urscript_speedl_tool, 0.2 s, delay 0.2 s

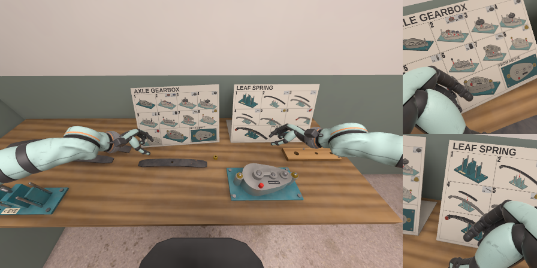R 272 396 348, -63 77 11, 18 0 98, 15, tips 12 20 104, 13 59 105, 5 37 62. L -194 406 324, 56 83 4, 5 1 -100, 33, tips 13 -8 104, 13 -70 106, 6 -37 62. Base. Head 0 41. Camera 587, 0 73 69, 100 0 0

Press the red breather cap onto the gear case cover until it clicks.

speedl(in_tool([0.000, 0.000, 0.000, 0.00, 0.00, 0.00]), a=5) # right
rq_move(207) # right
set_thumb([0.000, 0.000, 0.000]) # right
set_index([0.000, 0.000, 0.000]) # right
set_middle([0.000, 0.000, 0.000]) # right
speedl(in_tool([-0.084, -0.051, -0.083, 0.13, 0.15, -0.13]), a=5) # left
rq_move(149) # left
set_thumb([0.000, 0.000, 0.000]) # left
set_index([0.000, 0.000, 0.000]) # left
set_middle([0.000, 0.000, 0.000]) # left
set_base([0.000, 0.000, 0.00])
set_head([0.00, 0.00])
